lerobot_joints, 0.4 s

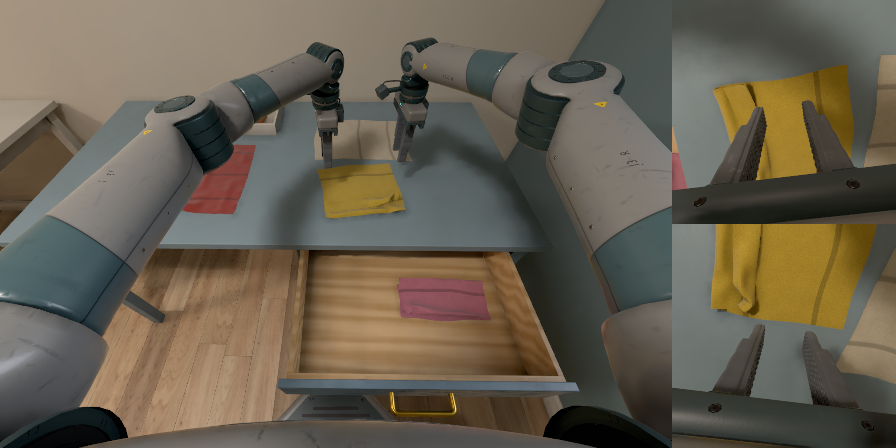R joints 91 15 -106 45 -78 80 -68, 806 -194 959, 0 0 -100, 99 12 0, 44. L joints 83 2 -82 45 79 -90 -41, 777 25 959, 0 0 -100, 99 13 0, 42. Torso joints 757. Base. Head 0 52. Camera 134 -1 1475, 61 0 -79, 0 -100 0
{"right_j1.pos": 91.4, "right_j2.pos": 15.4, "right_j3.pos": -105.9, "right_j4.pos": 45.2, "right_j5.pos": -78.3, "right_j6.pos": 79.9, "right_j7.pos": -68.4, "right_grip.pos": 34, "left_j1.pos": 83.1, "left_j2.pos": 2.3, "left_j3.pos": -81.9, "left_j4.pos": 44.6, "left_j5.pos": 79.1, "left_j6.pos": -90.4, "left_j7.pos": -41.0, "left_grip.pos": 33, "t1.pos": 757.4, "forward.pos": 0.0, "left.pos": 0.0, "turn_left.pos": 0.0, "pan.pos": -0.1, "tilt.pos": 52.0}

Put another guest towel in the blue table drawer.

{"right_j1.pos": 91.6, "right_j2.pos": 15.6, "right_j3.pos": -105.4, "right_j4.pos": 45.4, "right_j5.pos": -78.6, "right_j6.pos": 80.3, "right_j7.pos": -68.3, "right_grip.pos": 34, "left_j1.pos": 83.3, "left_j2.pos": 2.4, "left_j3.pos": -81.8, "left_j4.pos": 44.7, "left_j5.pos": 79.2, "left_j6.pos": -90.6, "left_j7.pos": -40.9, "left_grip.pos": 33, "t1.pos": 717.7, "forward.pos": 0.0, "left.pos": 0.2, "turn_left.pos": 0.0, "pan.pos": -0.1, "tilt.pos": 52.0}
